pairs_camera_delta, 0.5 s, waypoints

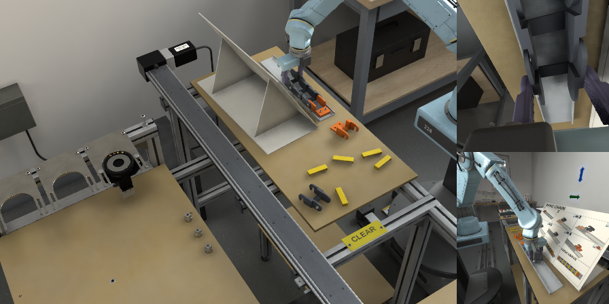R 234 -260 1918, 6 69 72, -87 39 -30, 50. Base. Camera 1272, -7 -68 -73

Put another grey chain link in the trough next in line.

position x=+1 y=+7 z=+7 rotation rx=+0.0 ry=+0.6 rz=-0.4 grip=-10 | base forward=+0 left=+0 turn_left=+0.0
